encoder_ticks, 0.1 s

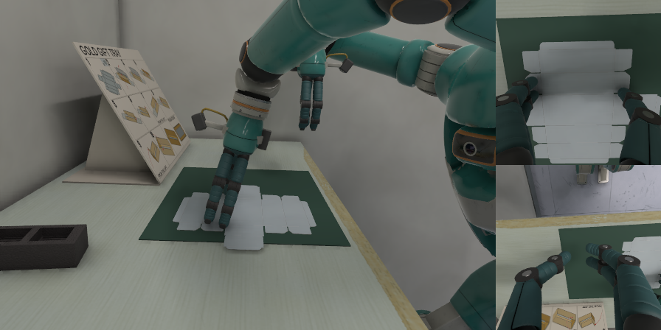R joints 122 73 -64 124 109 -97 -9, 411 -154 123, 0 0 -100, 0 100 0, 21, tips 0 -20 145, 12 19 147, -12 19 147. L joints 132 50 -97 98 -90 71 -17, 570 56 17, 24 0 -97, -7 -100 -2, 121, tips 0 70 145, 12 -68 146, -12 -69 147. Torso joints 317. Base. Camera 536 650 234, 0 -97 -25, -100 0 3
3440,2884,1320,3463,3292,942,1948,21,0,-20,145,12,19,147,-12,19,147,3552,2622,946,3168,1021,2851,1852,121,0,70,145,12,-68,146,-12,-69,147,317,0,0,2048

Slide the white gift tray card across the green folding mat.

3438,2884,1320,3463,3291,943,1948,22,0,-20,145,12,20,147,-12,20,147,3564,2618,943,3243,1010,2857,1931,120,0,69,146,12,-68,146,-12,-68,146,317,0,0,2048
